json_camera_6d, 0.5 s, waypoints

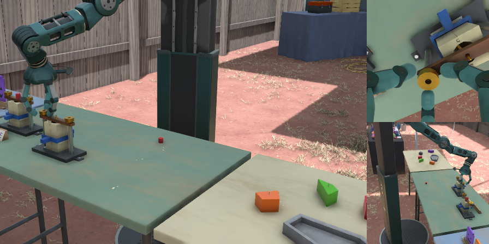R -441 -38 1392, -2 95 33, -8 32 -94, 37, tips 0 -26 152, 24 14 152, -24 14 153. Base. Camera 555, 2 -95 -32
{"arm": {"position": [-0.441, -0.038, 1.392], "rotation": [0.997, 0.040, -0.067, -0.077, 0.324, -0.943], "gripper": 0.037, "thumb": [0.000, -0.026, 0.152], "index": [0.024, 0.014, 0.152], "middle": [-0.024, 0.014, 0.153]}, "base": [0.000, 0.000, 0.000]}

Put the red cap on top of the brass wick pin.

{"arm": {"position": [-0.427, -0.057, 1.386], "rotation": [0.995, 0.052, 0.088, 0.071, 0.277, -0.958], "gripper": 0.020, "thumb": [0.000, -0.017, 0.149], "index": [0.013, 0.007, 0.148], "middle": [-0.012, 0.007, 0.148]}, "base": [0.000, 0.000, 0.000]}
